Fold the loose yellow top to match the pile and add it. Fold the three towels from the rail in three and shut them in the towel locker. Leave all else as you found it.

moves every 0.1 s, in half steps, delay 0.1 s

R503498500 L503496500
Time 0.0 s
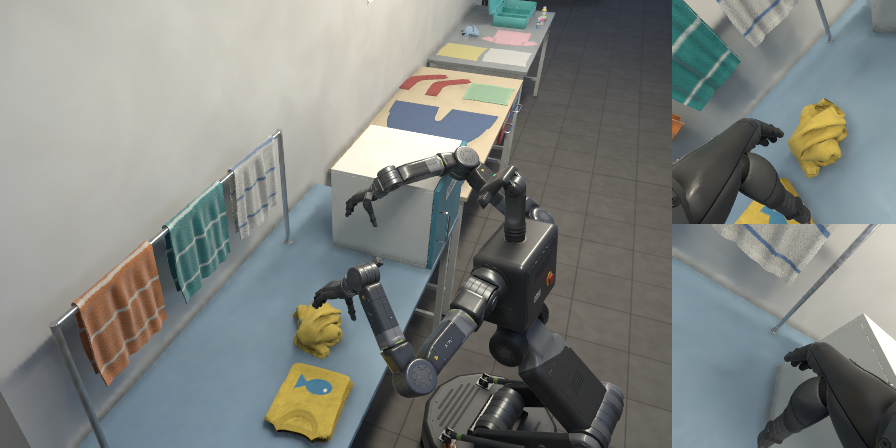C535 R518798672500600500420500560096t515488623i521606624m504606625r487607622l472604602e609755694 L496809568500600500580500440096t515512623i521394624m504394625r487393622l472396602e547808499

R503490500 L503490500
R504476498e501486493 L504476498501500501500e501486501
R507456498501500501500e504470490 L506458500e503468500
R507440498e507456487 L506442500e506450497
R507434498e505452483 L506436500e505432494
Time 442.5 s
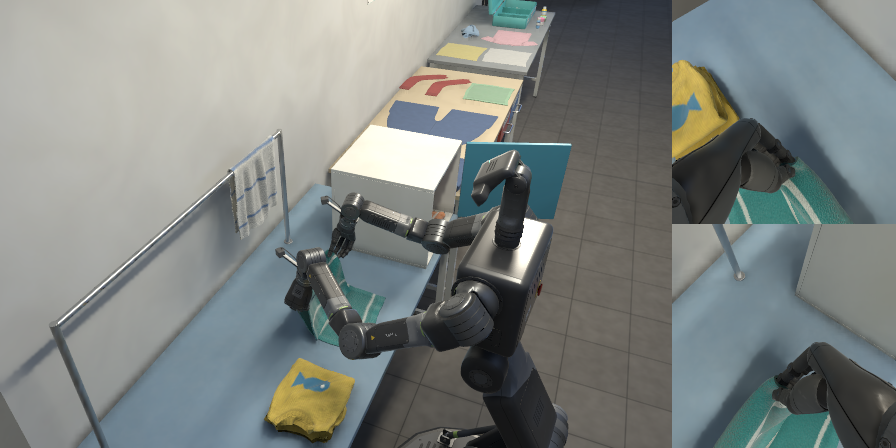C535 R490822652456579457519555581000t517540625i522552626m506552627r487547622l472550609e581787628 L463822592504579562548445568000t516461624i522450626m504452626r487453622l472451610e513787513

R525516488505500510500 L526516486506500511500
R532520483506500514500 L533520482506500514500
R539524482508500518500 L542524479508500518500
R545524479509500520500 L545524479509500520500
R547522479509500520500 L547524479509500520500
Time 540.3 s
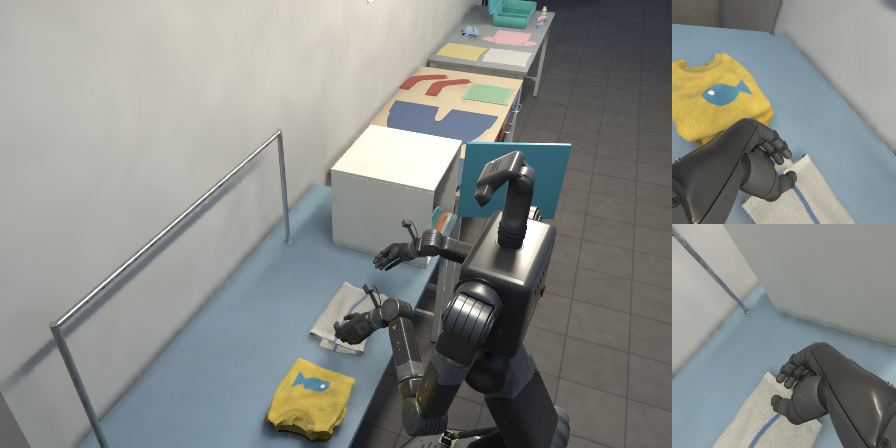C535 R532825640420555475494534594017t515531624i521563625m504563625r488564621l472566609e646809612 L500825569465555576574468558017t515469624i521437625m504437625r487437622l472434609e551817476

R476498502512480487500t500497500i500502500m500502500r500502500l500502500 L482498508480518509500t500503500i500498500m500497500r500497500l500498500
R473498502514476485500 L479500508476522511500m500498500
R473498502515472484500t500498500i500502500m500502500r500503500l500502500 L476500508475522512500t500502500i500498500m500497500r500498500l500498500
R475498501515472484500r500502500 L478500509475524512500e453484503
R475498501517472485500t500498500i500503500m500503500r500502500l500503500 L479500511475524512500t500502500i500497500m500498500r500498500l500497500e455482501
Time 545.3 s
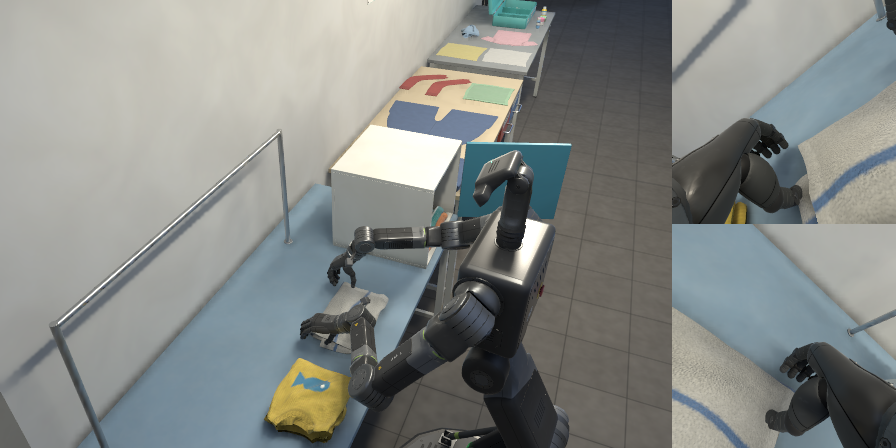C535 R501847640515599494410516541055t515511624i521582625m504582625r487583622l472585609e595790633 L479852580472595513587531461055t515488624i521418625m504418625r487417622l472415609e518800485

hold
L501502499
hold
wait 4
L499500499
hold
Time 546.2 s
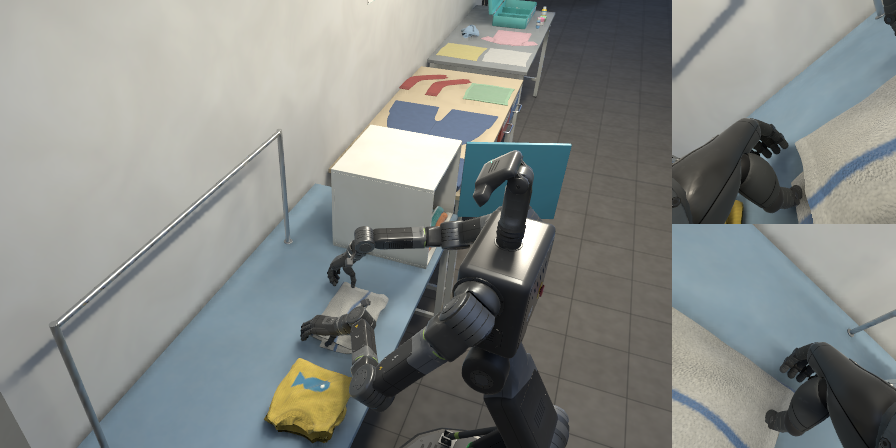C535 R501847640515599494410516541055t515511624i521582625m504582625r487583622l472585609e595790633 L479854580472595513587531461055t515488624i521418625m504418625r487417622l472415609e519801486

hold
L501498499
L501500499t500501501
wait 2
L497500500
L494500503
L490500505
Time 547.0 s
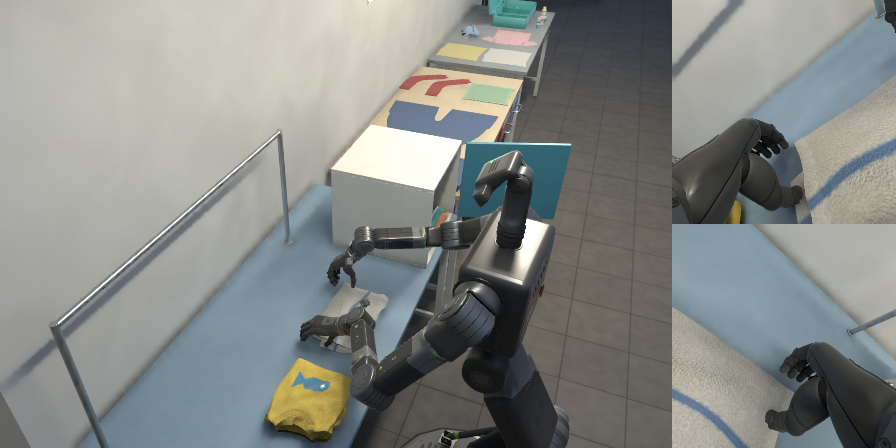C535 R501847640514599494410516541055t515511624i521582625m504582625r487583622l472585609e595790633 L478854581472595513587531461056t515489625i521418625m504418625r487417622l472415609e519801486

L489500506
L489500506
L489500506
L489500506t501500499
L490500505
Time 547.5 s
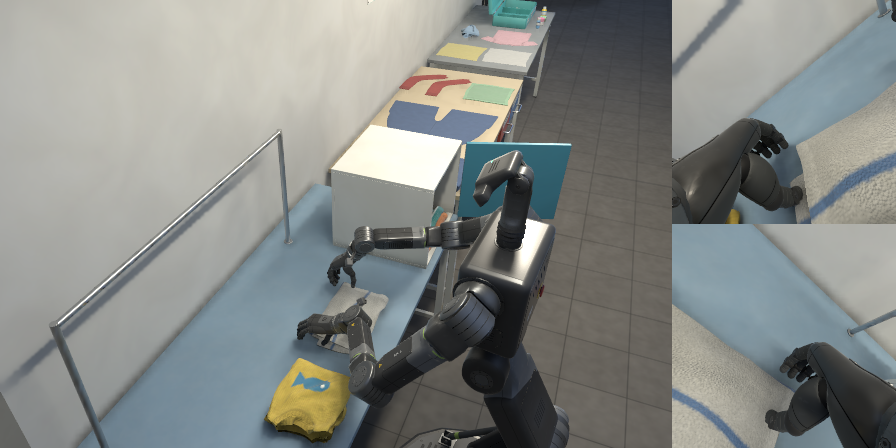C535 R501847640515599494410516541055t515511624i521582625m504582625r487583622l472585609e595790633 L476854582472595513587531461056t515489625i521418625m504418625r487417622l472415609e518800488

L490500505
L489500506
L489500506
L490500505
L493500502t500500501
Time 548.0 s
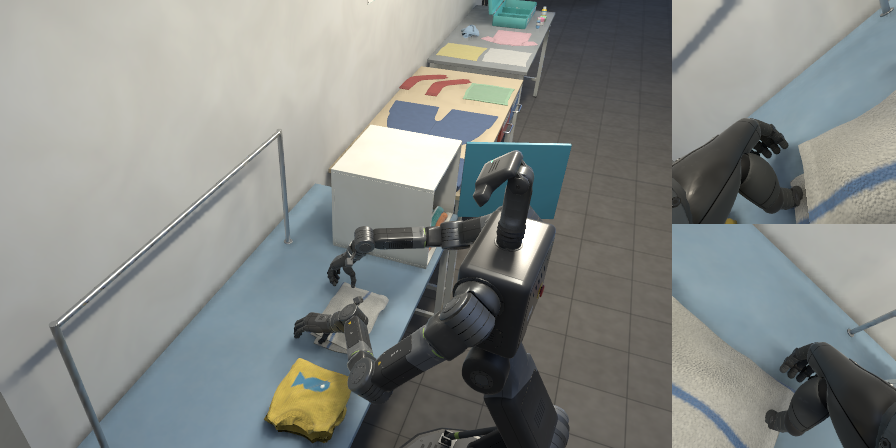C535 R501847640514599494410516541055t515511624i521582625m504582625r487583622l472585609e595790633 L473854584472595513587531461056t515489624i521418625m504418625r487417622l472415609e518799490

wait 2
L501500499t500499500
hold
L501498499500500500500i500499500m500499500r500499500
R501498499 L501492499499500499500
R501500499 L499484499497500497500t500502500i500498500m500498500r500498500l500499500
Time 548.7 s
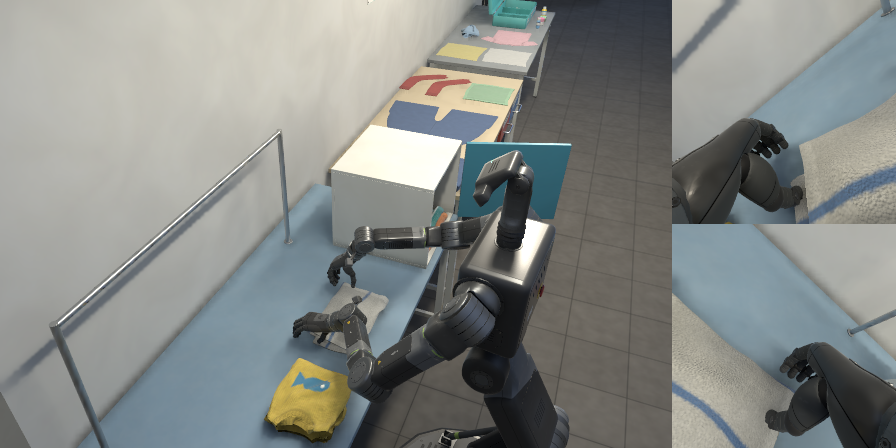C535 R501847640515599494410516541055t515511624i521582625m504582625r487583622l472585609e595790633 L473854584473595512587530461056t515489624i521418625m504417625r487417622l472415609e518799491

R503500500 L500476500498500496500
R503500500 L500474500497500492500t500504500i500496500m500497500r500497500l501499501
R503500500 L500472503494500486500
R501500501 L500474508489500479500t500505500i500495500m500496500r500495500l501498500
R503502503 L505478515488500475500m500496500l500496499
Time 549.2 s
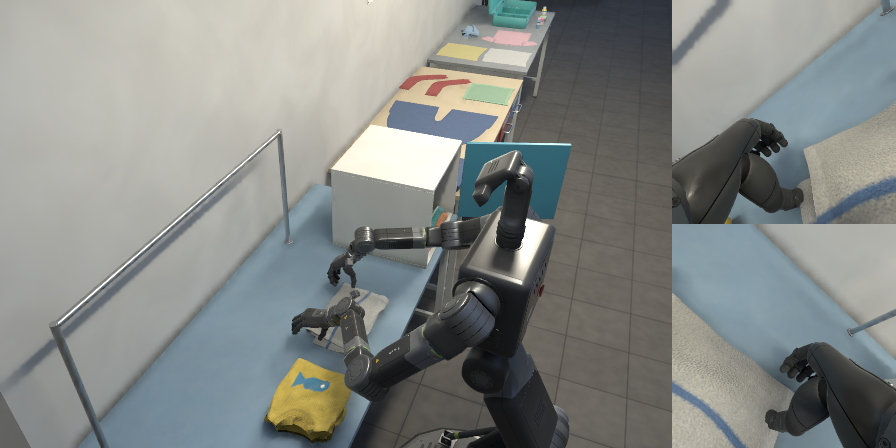C535 R502847640514599494410516540055t515511624i521582625m504582625r487583622l472585609e596790633 L473850584478597510588524460063t515492624i521414625m504414625r487414622l473413610e515797491

R503502503 L508484521488500472500t500504500i500497500m500496500r500496500l499495498
R503502503 L508490521488500472500
R501502501 L508496521489500473500
R503502500 L509504520489500476500
R501502499 L509508517491500480500
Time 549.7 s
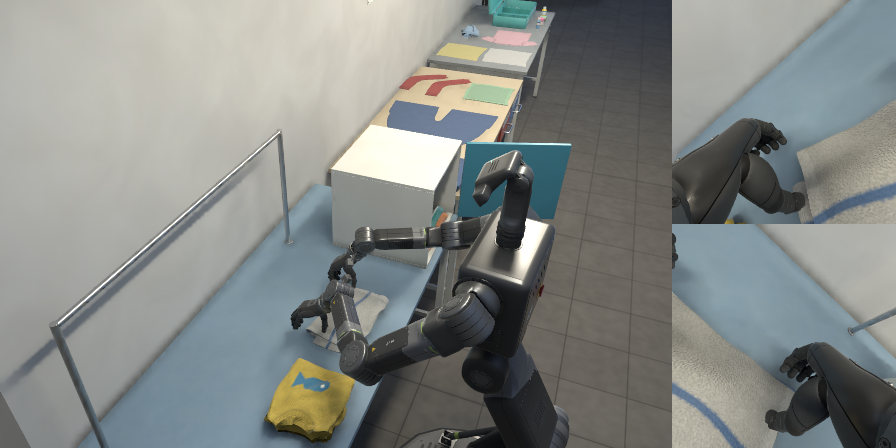C535 R502848641515599494410516541055t515511624i521582625m504582625r487583622l472585609e596790633 L475847589502600499591498459072t515497624i521410625m504410625r487409622l473411609e513792502

L506508514492500485500
L504506507495500490500
R500498497
hold
L500498497
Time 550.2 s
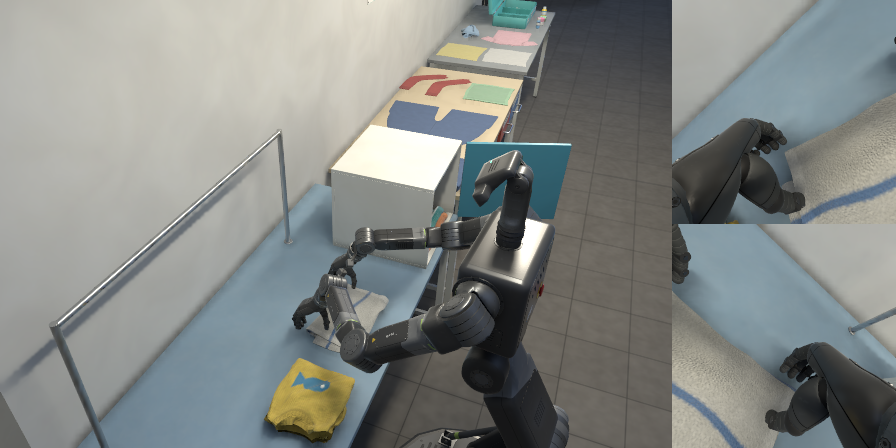C535 R502849641515599494410516541055t515511624i521582625m504582625r487583622l472585609e596790633 L476849592512599494590487459072t515497624i521410625m504410625r487409622l473411609e513790507

hold
hold
R501500499 L500502500
R501504499 L500506500
R501510499 L501510501
R503514500499500501500 L503512500
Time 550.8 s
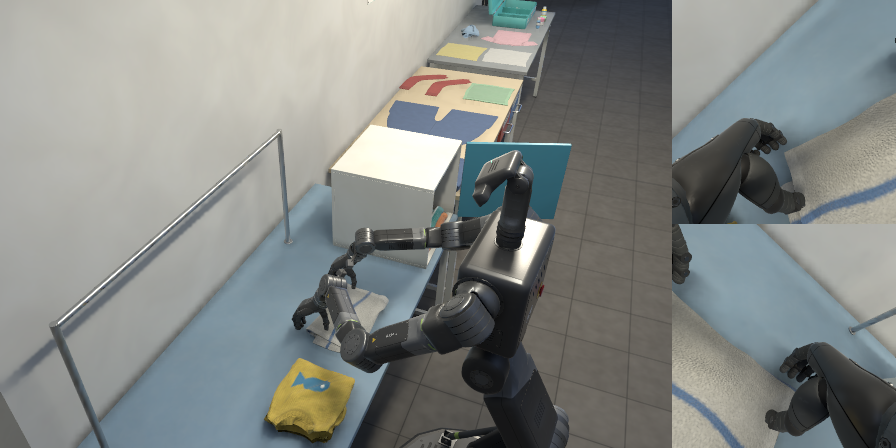C535 R502850641514599494410516541055t515511624i521582625m504582625r487583622l472585609e596791633 L476850592512599494590487459072t515497624i521410625m504410625r487409622l473411609e514790508

R503516500 L501516499
R503514500 L501516499
R501512499 L501512499501500499500
R500508497 L503508500e499496504
R500504497 L501504499
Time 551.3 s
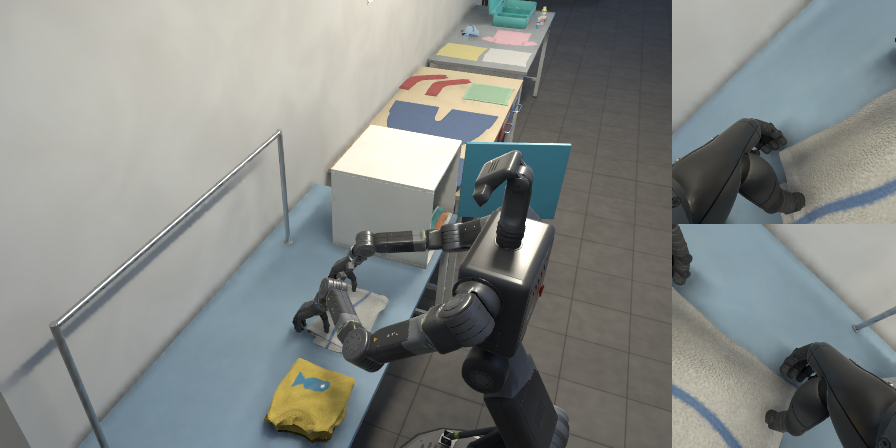C535 R502853642514599493410516540055t515511624i521582625m504582625r487583622l472585609e596792632 L476854592512599494590487459072t515497624i521410625m504410625r487409622l473411609e515791509

hold
hold
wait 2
R503500497 L501498499
R503502497 L501500499
R503502497 L501502499
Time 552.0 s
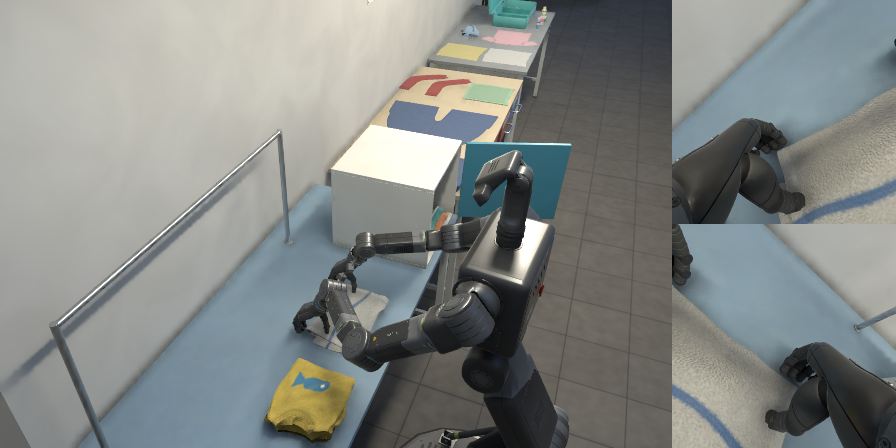C535 R502855641514599493410516540055t515511624i521582625m504582625r487583622l472585609e596792632 L476855592512599495590487459072t515497624i521410625m504410625r487409622l473411609e515790509

R501502499 L503504497
R501504499
R501504499
R501504496 L501502499
R501504496 L501504499
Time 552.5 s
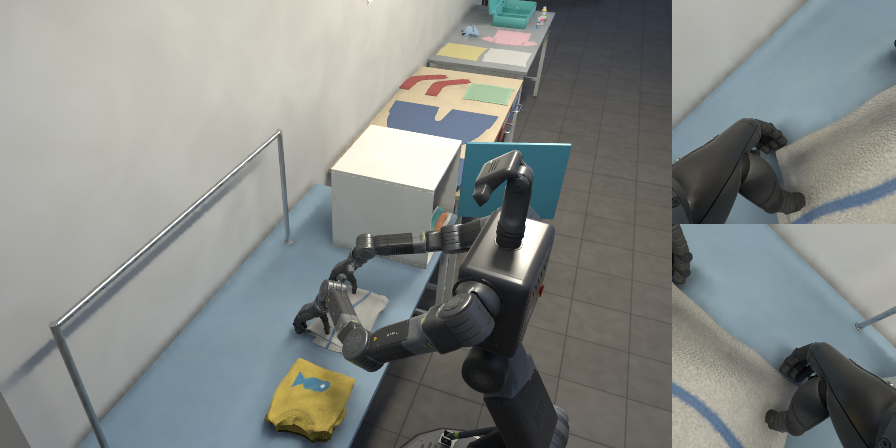C535 R502856641514599493410516540055t515511624i521582625m504582625r487583622l472585609e596792631 L477856592512599495590487459072t515497624i521410625m504410625r487409622l473411609e515791509

R503504497 L501504499
R503504497i500501500 L503502497
Rm500501500
L500502497m501500500
L500502497
hold
Li499499500
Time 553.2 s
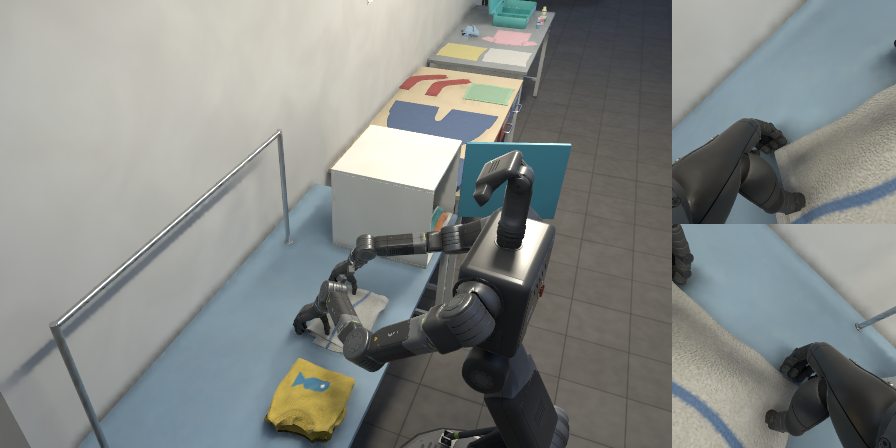C535 R502856641513599493410515540055t515511624i521582625m504582625r487583622l472585609e596792631 L477856592512599495590487459072t515497624i521410625m504410625r487409622l473411609e515791509

Rt500506500i500497500m500499500r500495500l501495500 L503502497t500499500i499501500r500505500l499501500
R506504497t501521497i499490499m500495499r500494500l501494500 L504502496t501487500i499507500m500503500r500507500l499503500
Rt503536492i499481498m500490499l500495500 L507502496t501475499i500513500m500507500l499501500
R508502497t504542485i499476495m501486498r500495500l500495500 L508502494t502461493i500521498m500512499r500504500l499500499
Rt503529489i500481496m501487498r500492500l500492500 Lt504456485i500526495m500517497r500507500l499503498
R506500497t501512496i500488497m500491499r500490500l500490500 L505502494t503470489i500521496m500517498r500511500l499508498
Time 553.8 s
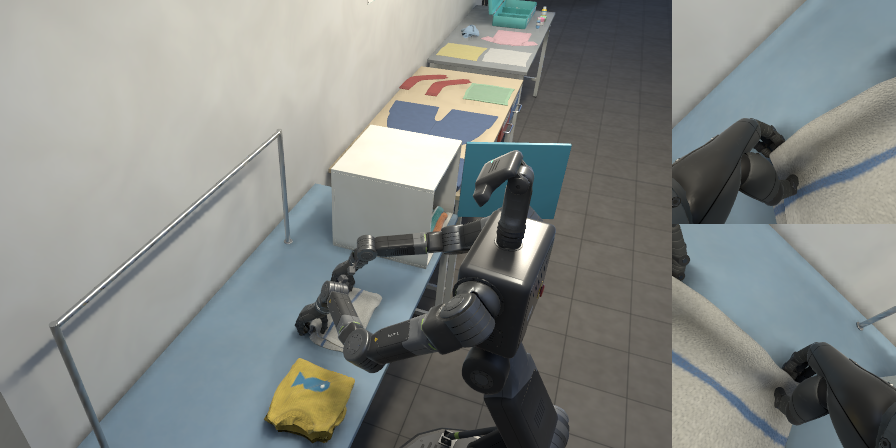C535 R503857641514599493410515540010t517543618i520566624m504570623r487575622l473577609e596793631 L478856592512599495590487459028t516467622i521428624m504419624r487417622l473418611e515791509

R504500496t500507498i500489498r500493500l500494500 L505502494t501488495i500511498m500510499l500508498
R507502496t499496502i500496500m500501501r500499500l500500499 L505500494t499506503i500502500m500500501r500502500l500501499
R508502494t498484505i501502501m500504502r500503500l500504500 L507500493t498520506i500495501m500495502l500497500
Rt497481505i501504501m500504501r500504500l500504500 L507502493t498525506i500492501m500494502
R508502497t498483504i501502501m500501501r500501500l500501500 L507502493t499522504i500495501m500499501r500502500l500501500
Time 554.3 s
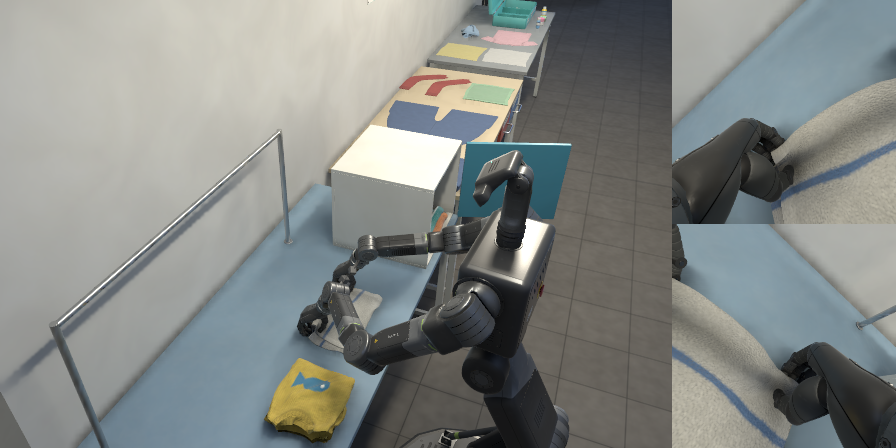C535 R504857640513599493410515540022t516532623i521569625m504570625r487570622l472573609e597793631 L479856592512599495590487459027t515470622i521428625m504426625r487424622l473422609e515792507

R508504497t498487502l500499500 L507502496t499517503
R508504497t500498501i500499500r500495500l500495500 L508502494t500504501m500501500r500505500l500505500
R510504495t501511498i499494498m500498499r500494500l500494500 L508504494t501486498i500506499m500502499r500505500l500505500
Rt502525493i499487497m500494498 L507504493t500497500i500502500m500502500r500502500l500502500
R508502497t504537484i499481493m500490496 L505502494t500496500i500504500m500504500r500502500l500503500
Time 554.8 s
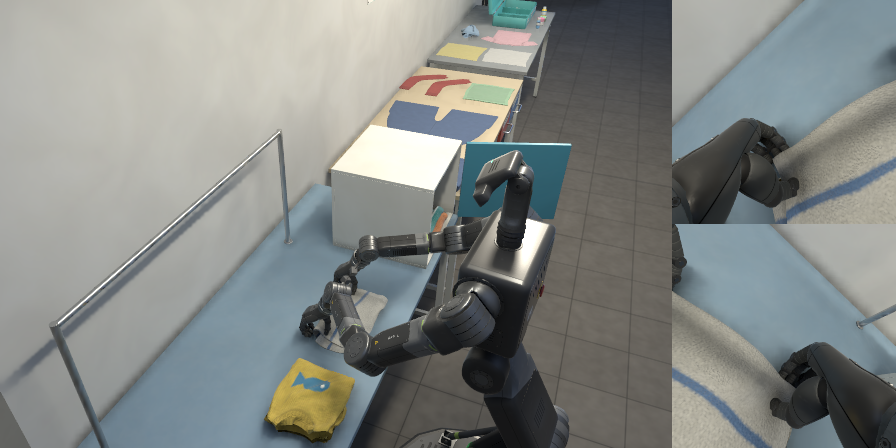C535 R505857640514599493410515540018t515533623i521564624m504567625r487565622l472567609e599793632 L481856591512599495590487459030t515474624i521430625m504428625r487430622l473428609e516793507

R506502497t505537481i499480493m500489496r500498500l500498500 L504502496t500498501i500503501r500504500l500505500
R506504497t504532482i499481493m500491497r500498500l500497500 L505504494i500504500m500504500
R506504497t504531483i500481493m500492498r500497500 L505504494t500498500i500505500m500504500r500506500l500505500
R506502497i500479492m501491497r500497500l500497500 L508504494t500497500i500505500m500504500
R507502496t504531482i500478492r500497500l500497500 L508504494t500497500i500505500m500504500r500505500l500505500
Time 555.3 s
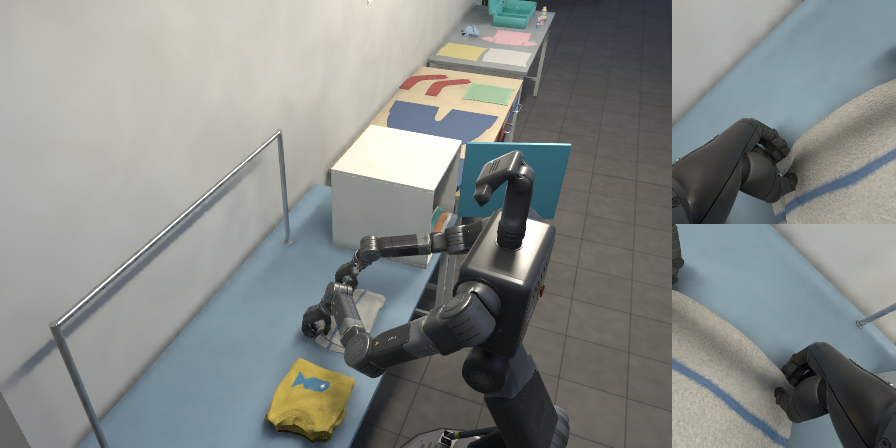C535 R506857640513599493410515540006t517542621i521563624m504562624r487562622l472564609e599794632 L481856591512599495590487459022t515471624i521434625m504433625r487436622l473434609e516793506

R507504496i499477491m501490496r500497500 L508502494i500505500m500504501
R507504496t504531482i500476491l500498500 L507502493t500498501i500506500m500504501r500505500l500505500
R507504496r500498500 L507504493t500498501i500506500m500505500
R510504495t504531481m500490496 L508504494t500497500i500507499m500506499r500506500l500505500
R508504494t503532481i496475490m500489496r500498500l500499500 L508504494t500496500i500508499m500506499r500506500l500505500
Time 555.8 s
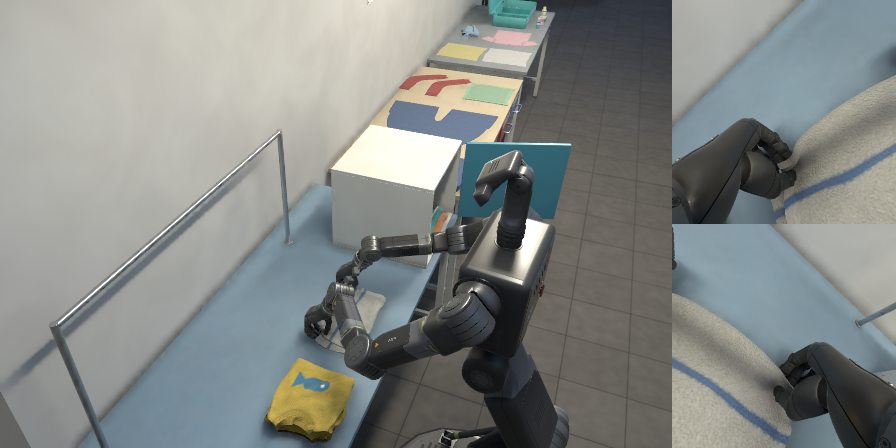C535 R507856639513599493410515541004t519543621i524563625m505562624r487559622l472560609e600794632 L482856590512599495590487459012t515467624i521440626m504439626r487442622l472440609e516794505

Lt500495500i500508499m500506500r500506500l500505500
Ri499474490l500499500 Lt501500500i499503499m500506500r500506499l500505500
Rm501490496 L503504494t500500499m500507499r500506499l500505500
R504504498t503531481i503474490r500499500l500499500 Lm500508498l500505500
Ri498473489m500490496l500498500 Lm500508499
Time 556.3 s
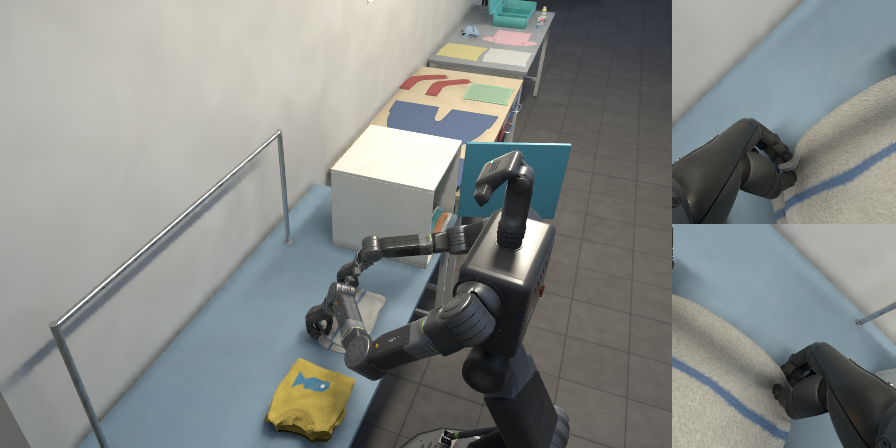C535 R507857639513599493410515541002t522544621i523563626m504559624r487557622l472559609e601794632 L483856590512599495590487459010t515469625i521443626m504446626r487452621l472449609e516794504

Rt500532480m500490496r500499500 Lt500495499i500504499m500503499r500499500l500501500
Rt500532480r500499500 Lt502478493i499513495m500506496
Rm501490496 Lt505462483i499521491m501511493r500500501
Ri503472489 Lt506455475i499525487m501514492
Rr500499500 Li500524488l500501500
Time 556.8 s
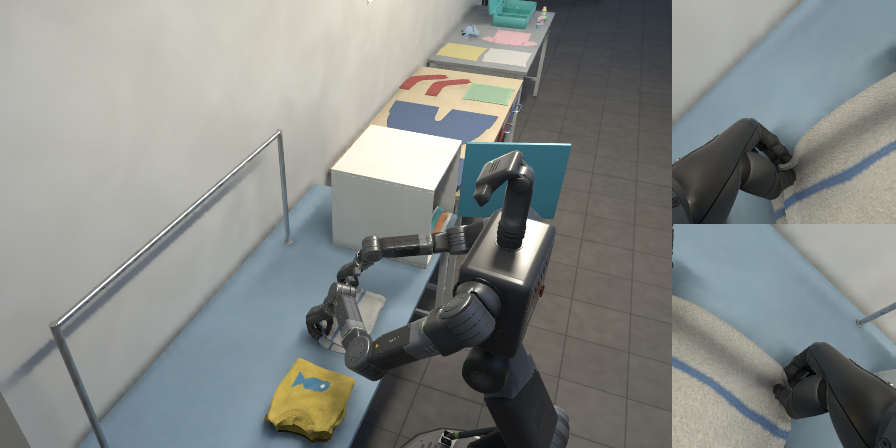C535 R507856639513599493410515540001t520545621i517563626m503558624r487556622l472557609e601794632 L483856590512599495590487459005t514466624i519446625m504447626r487452622l472450609e516794504

Rt502532480l501499500 Lt507457476
Ri502472488m501490495 Li499525488m502515493
Rr500499500 Lt507457476
Rt501533480 Lm501516492
Lt506457475i497525487
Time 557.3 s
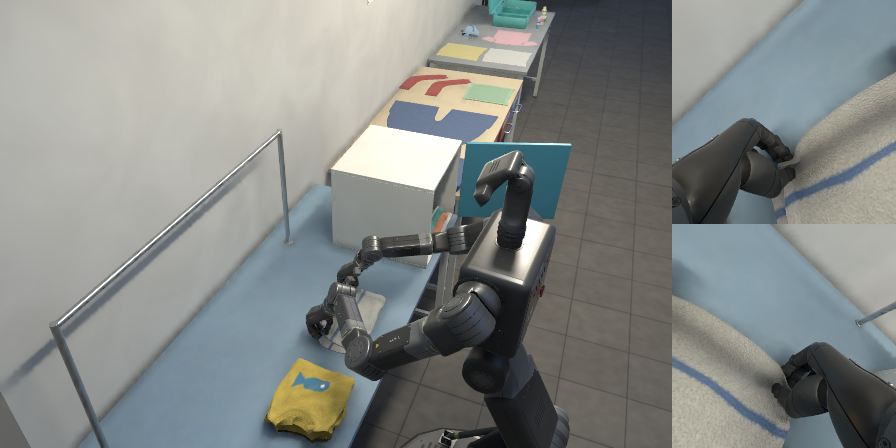C535 R507856639513599493410515540001t523545621i522563626m504558624r487554622l473556609e601794632 L483856590512599495590487459002t516464624i522447626m507447627r487453622l472451609e516794504

Rm501490496 Lm498517491
R504500496t499533479i497471488l500499500 L503500497
R504496496 L504496496500500503500i497526487
R507490496501500501500m500490495r500499500 L505490494
R510480495504500504500t499534479m500489495 L508484491502500504500
R514470494504500507500i497470487 L512474490502498504500t507456475m501517491
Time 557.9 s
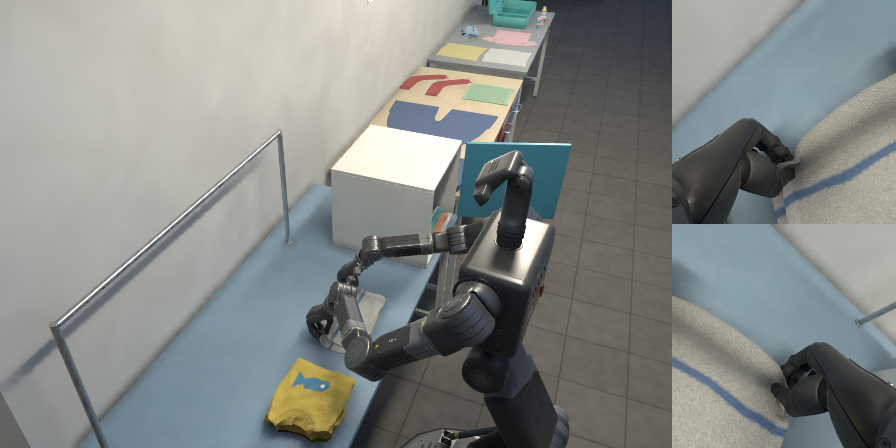C535 R508856639513599493410515541000t523545621i522563627m504557624r487554622l473555609e602794633 L484855589511599495590488459002t515464624i521447626m505447627r487453622l472451609e516794504

R515464492503500506500t499534478l500499500 L515468490502498504500
R518462492504502507500t499534478r500499500 L518462490502500507500i497527487m502518491
R518458490506502511500 L519462488503500511500i497527486
R521456489508500515500 L525458488506500514500t507456474i497528486
R524454489508500515500 L526456486508500515500m504517491
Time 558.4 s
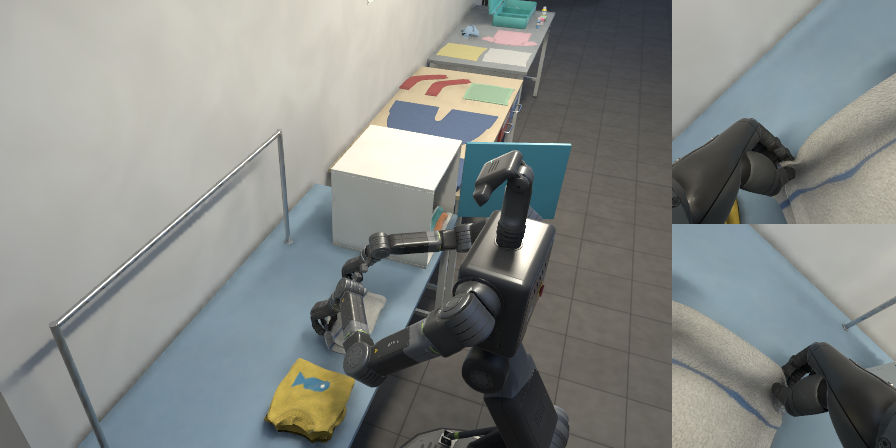C535 R511848638507600497409507542000t522546622i521564627m503556624r487553622l473554609e609794635 L487848587506600497591494459000t515463624i522447626m502449627r487453622l472451609e515795499

R527454489508500515500 L528454485509500517500
R525456488508500515500i499469486 L528458485508500515500
R521462489506500514500 L524464487506500514500
R517470491505500510500t500534478 L517470491505500510500m504517490e495498490
R510482493503500506500 L510482493
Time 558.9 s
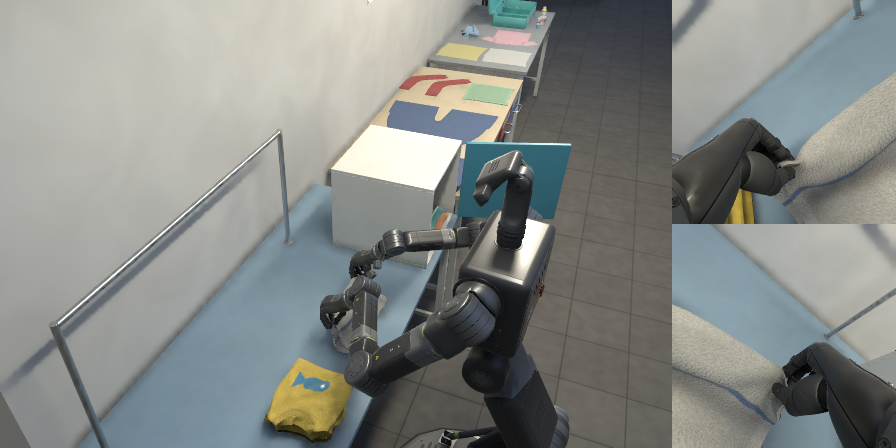C535 R517837635493600504409492541000t522546621i519564627m503556624r487552622l473554609e621793638 L493837585492600504591509459000t515463624i522447626m502449627r487453622l472451609e516797493

L504492496500500503500
Rm501489495
hold
hold
Ri500468486
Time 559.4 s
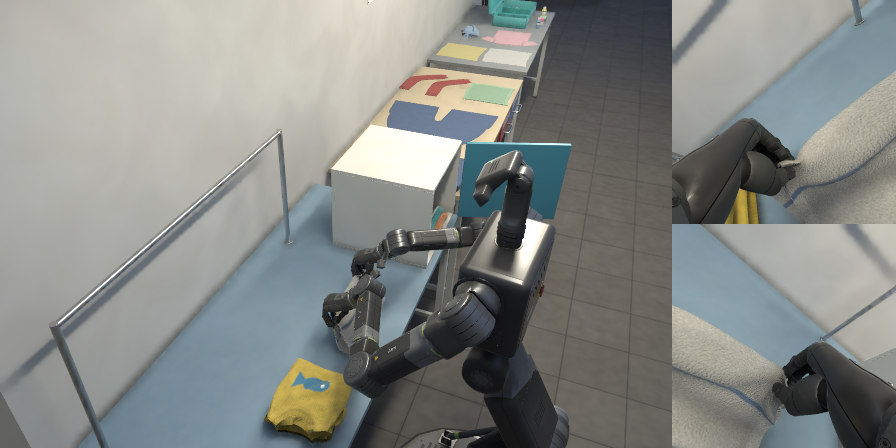C535 R517836635492600505409490541000t521546621i519564627m503556624r487552622l473554609e621793638 L494836584490599504591511459000t515463624i522447626m502449627r487453622l472451609e515797493

Rl500499500
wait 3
Rr500499500
R501496499 L500496497
R506490497502500504500 L504490496503500503500
R508482494503500508500 L508482494504500507500
R512472493505500513500 L514472491506500511500
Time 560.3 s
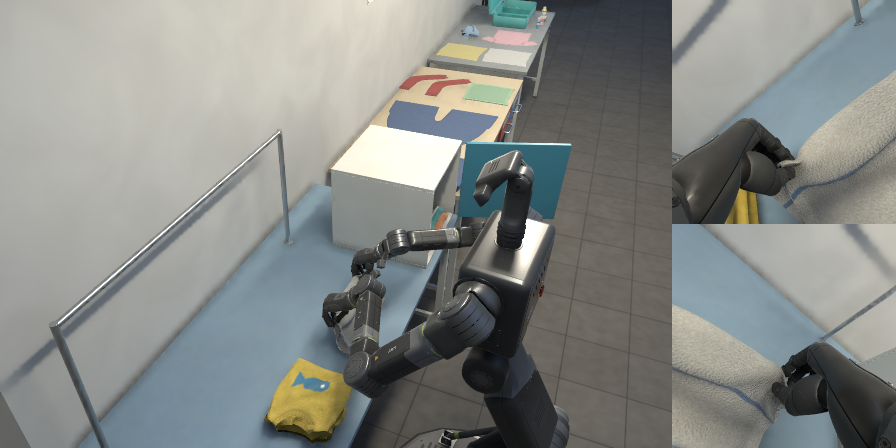C535 R518835635490599505410489541000t523546621i521564627m503556624r487551622l473553609e623793638 L494835584489599505591512459000t515463624i522447626m502449627r487453622l472451609e515797492

R517464491506500517500 L518464490508500515500
R518458490509500520500 L519460488508500518500
R518456490509500522500 L521458489509500520500
R517456491509500522500 L518456490511500521500
R517458491511498524500e540494502 L515456490511500521500e497498492
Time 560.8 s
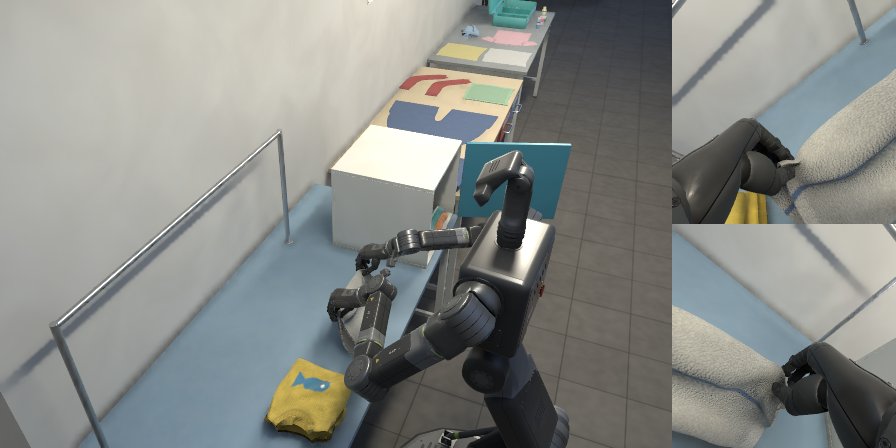C535 R520828634477597510412475540000t523547621i521565627m503556624r487551622l473553609e630793638 L497828583477597510588525460000t515462624i522447626m502449627r487453622l472451609e516797490

R514458491511498524500 L514458488509500522500e496496493
R514460491511500524500 L512460493511500524500e496498496
R511464494509500522500 L512464493511500524500
R511468494509500520500 L510470493509500520500
R507474496509500517500 L505474494508500515500t506456474
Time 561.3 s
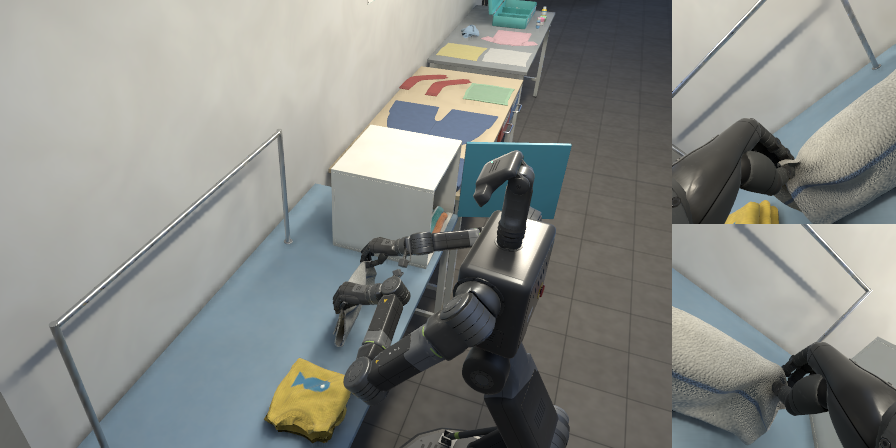C535 R523818632459590518418456537000t523547621i522565627m503556625r487551622l473553609e639793637 L500818582460590519582544463000t515462624i522446627m502449628r487453622l472451609e515797488

R504482496506500511500 L504484496506500511500
R501490496504500507500 L501490496
L500496497i496529485
hold
hold
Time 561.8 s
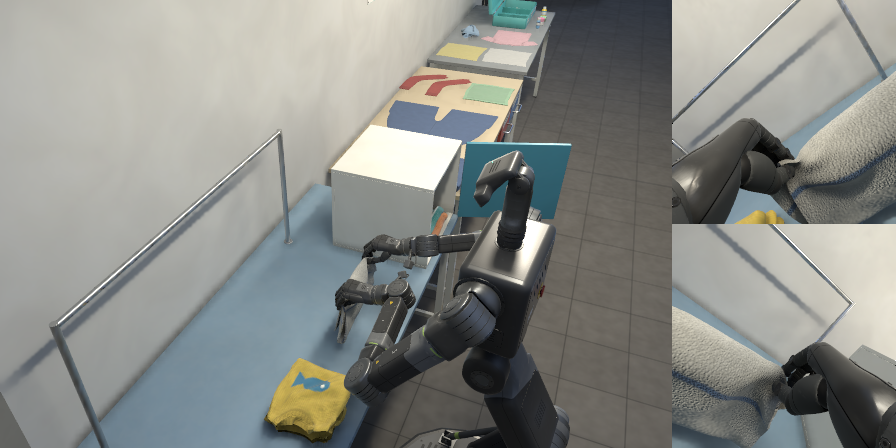C535 R524814632452585522422447534000t523548621i522565627m503556625r487551622l473553609e642794636 L501814581452585522578552465000t515461624i522446627m502448628r487453622l472451609e515798488

hold
hold
R499498499
hold
hold
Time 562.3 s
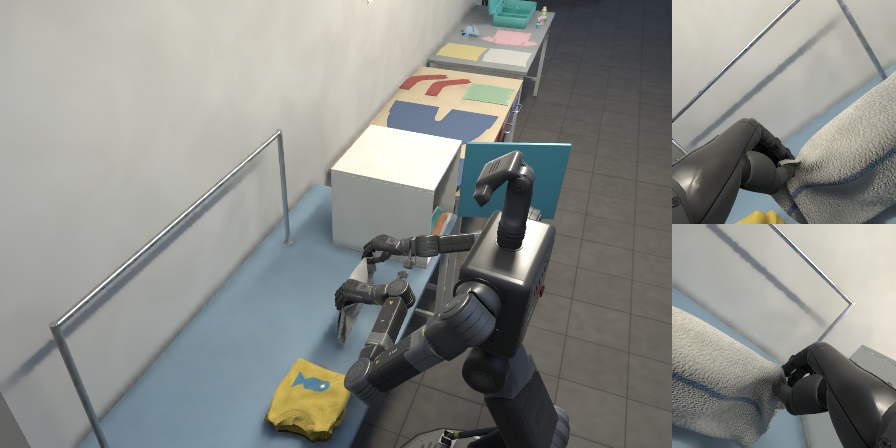C535 R524814632452585522423447535000t523548621i522565627m503556625r487551622l473553609e642794636 L501814581453585522578552465000t516461624i522446627m502449628r487453622l472451609e515798488

hold
hold
hold
hold
hold
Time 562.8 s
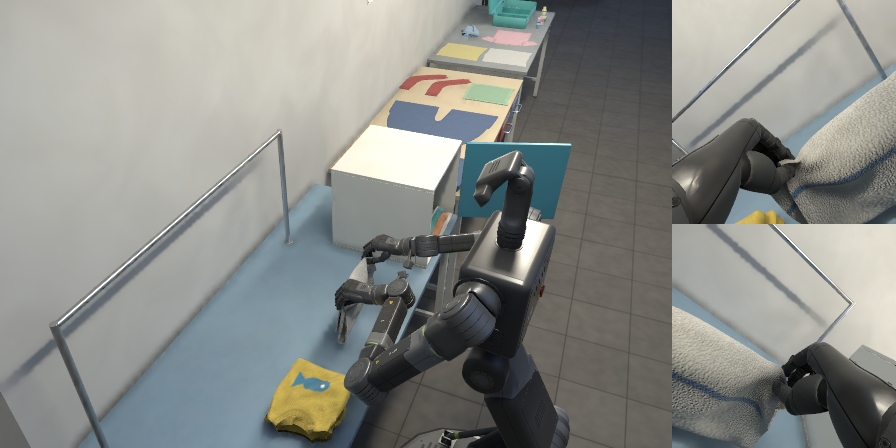C535 R524814632452585522422447535000t523548621i522565627m503556625r487551622l473553609e642794636 L501814581453585522578552465000t516461624i522446627m502449628r487453622l472451609e515798488

hold
hold
hold
hold
hold
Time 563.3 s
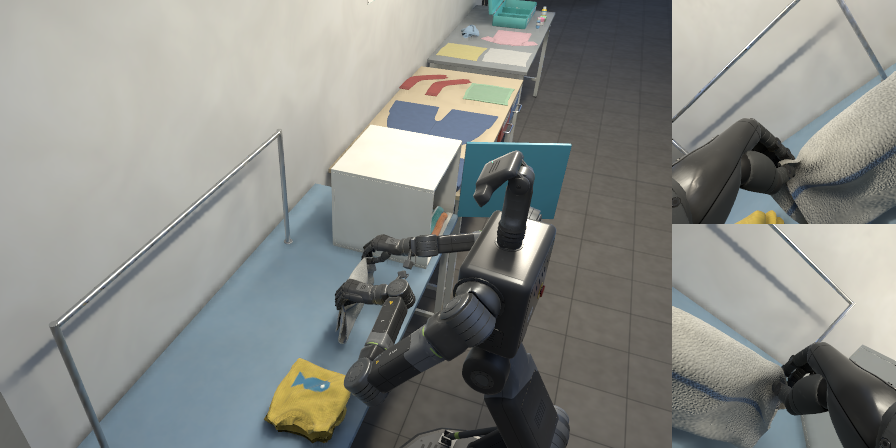C535 R524814632452585522422447535000t523548621i522565627m503556625r487551622l473553609e642794636 L501814581453585522578552465000t516461624i522446627m502449628r487453622l472451609e515798488

hold
hold
hold
hold
B497498500
B489493498
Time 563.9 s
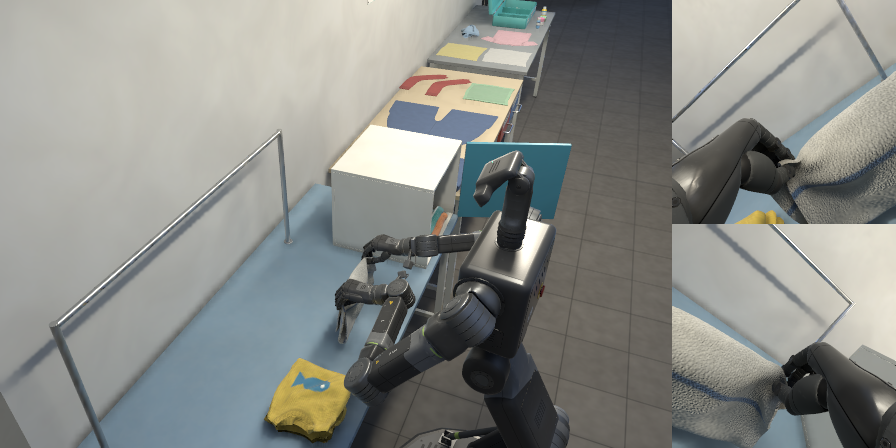C535 R524815632452585522422447535000t523548621i522565627m503556625r487551622l473553609e642794636 L501814581453585522578552465000t516461624i522446627m502449628r487453622l472451609e516798488

B477486497
B466479495
R513494498 L514494500500500503500 B457473494
B450468493
R501498501499500501500 B446466493
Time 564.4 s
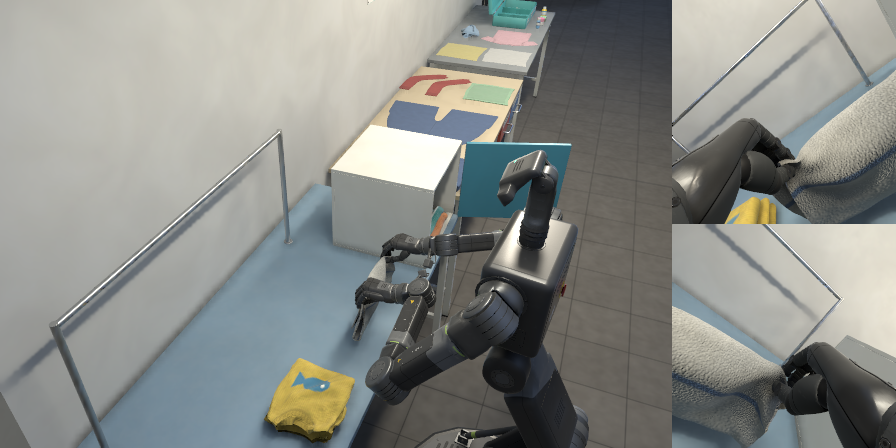C535 R544814634452585523423447536000t523548621i522565627m503556625r487551622l473553609e659794635 L520814583453585523577553464000t516461624i522446627m502449628r487453622l472451609e530798489

R499500501 L497498500 B445466492
B446467492
B450469493
B457473494
B465478495
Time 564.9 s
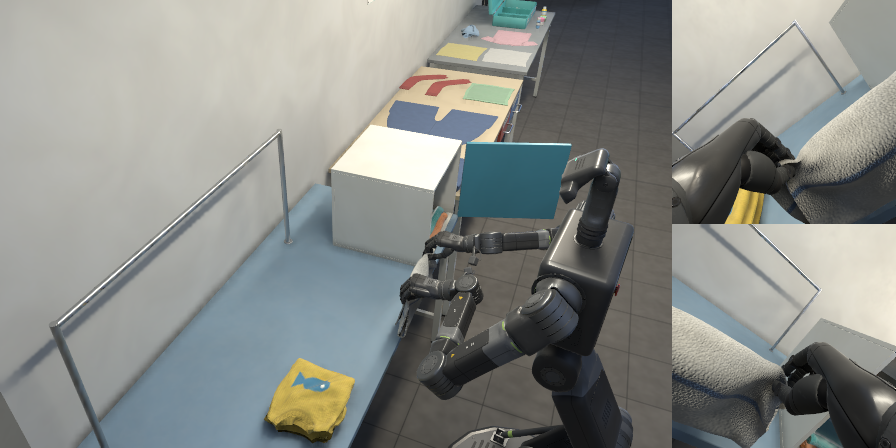C535 R580814636452585523424447538000t523548621i522565627m503556625r487551622l473553609e694794635 L555814586453585524576553462000t516461624i522446627m502449628r487453622l472451609e562798492

B476485497
B488492498
B497495499
B502492499
B505484499
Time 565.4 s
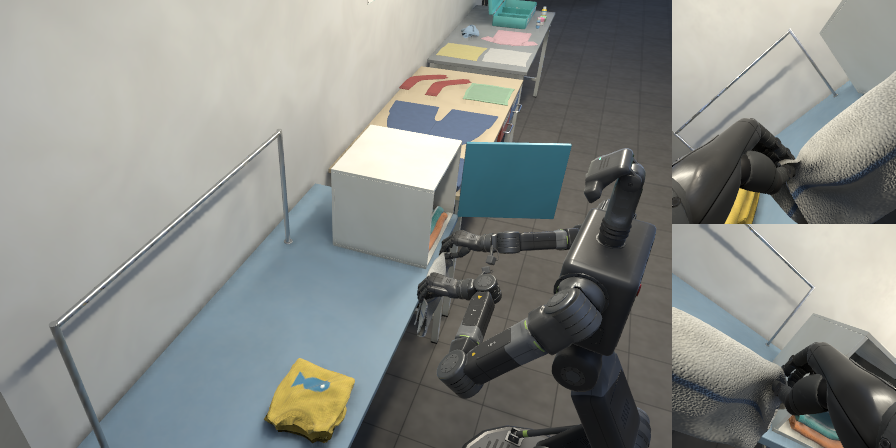C535 R591814637453585524425447539000t523548621i522565627m503556625r487551622l473553609e708794635 L565814587453585525576553461000t516461624i522446627m502449628r487453622l472451609e575798493

B506474497
B508465496
B509458496
B511452495
B512447494
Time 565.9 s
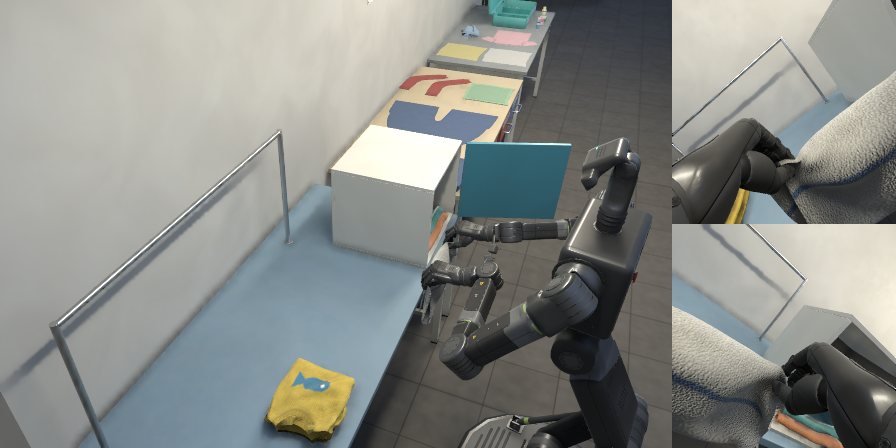C535 R598814654453585524425447540000t523548621i522565627m503556625r487551622l473553609e715794648 L572814605454585525575553460000t516461624i522446627m502449628r487453622l472451609e579798509

B513442494
B514439494
B515438494
B515436493
B514437493
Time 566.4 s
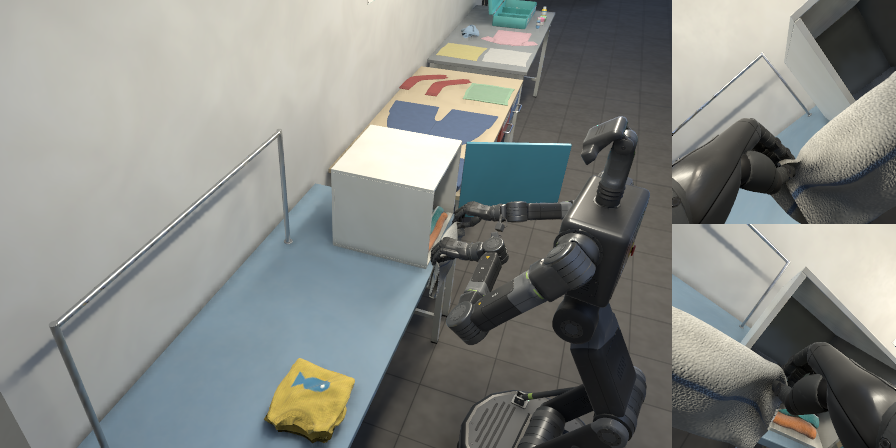C535 R613814689454585526426447541000t523548621i522565627m503556625r487551622l473553609e731794682 L585814640454585526574553458000t516461624i522446627m502449628r487453622l472451609e592798546

B514439493
B513443494
B512447495
B511453495
B510458495
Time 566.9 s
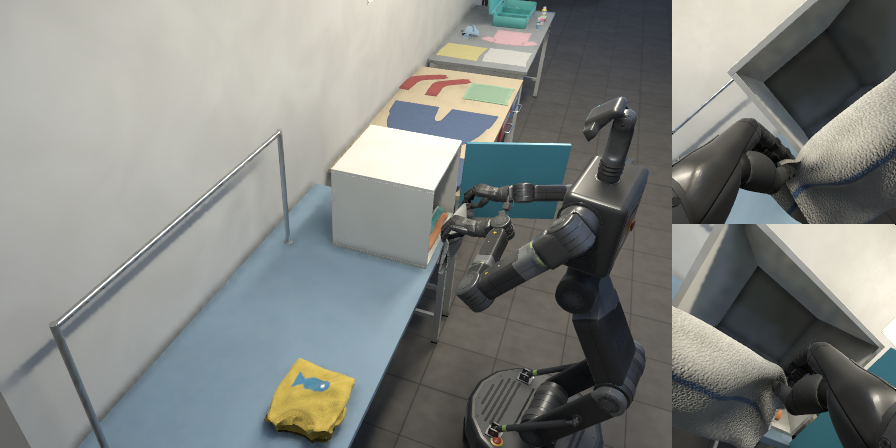C535 R626815716454585526427447543000t523548621i522565627m503556625r487551622l473553609e742794704 L597814668455585527573553457000t516461624i522446627m502449628r487453622l472451609e600798571

B508466496
B506473497
B504482498
B502491499
hold
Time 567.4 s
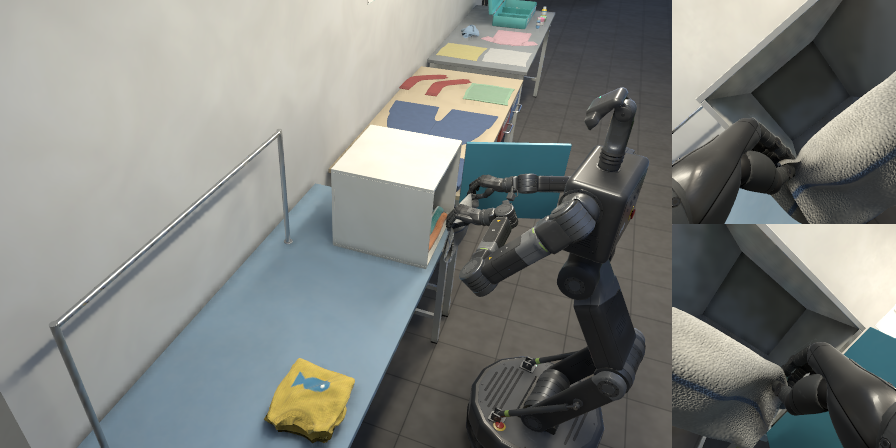C535 R633815731454585527427447544000t523548621i522565627m503556625r487551622l473553609e750794720 L604814683455585528573553456000t516461624i522446627m502449628r487453622l472451609e607798588

hold
hold
R501498501500502500500
hold
hold
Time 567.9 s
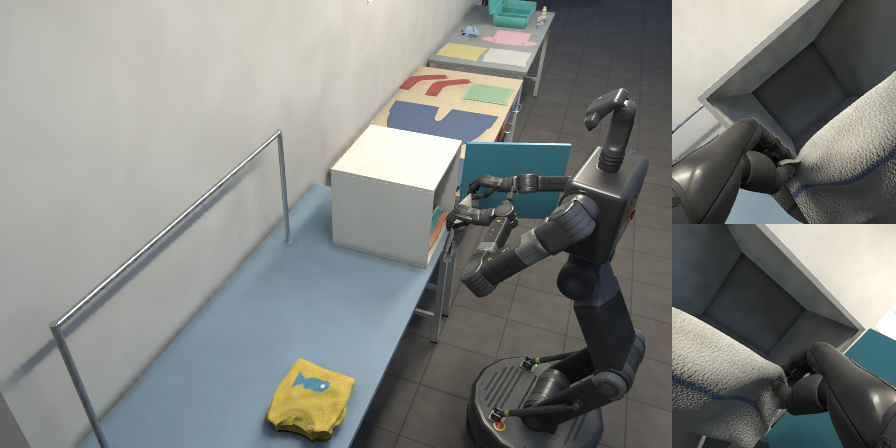C535 R633814731455585527427447544000t523548621i522565627m503556625r487551622l473553609e750794720 L604814683455585528573553456000t516461624i522446627m502449628r487453622l472451609e607798589

hold
hold
hold
hold
hold
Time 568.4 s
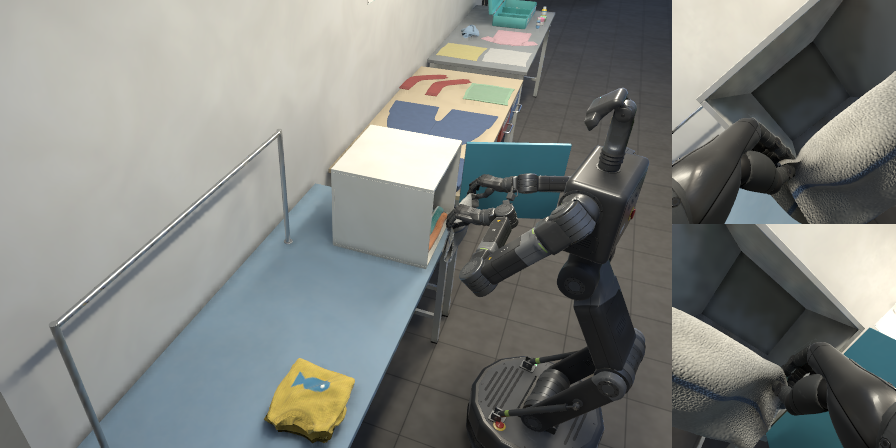C535 R633814731455585527427447544000t523548621i522565627m503556625r487551622l473553609e750794720 L604814683455585528573553456000t516461624i522446627m502449628r487453622l472451609e607798589

hold
hold
hold
R500492503503500503500 L501494501502498504500
R500488506503498506500 L504488504504498507500
R499480513505496510500 L505482510507496512500
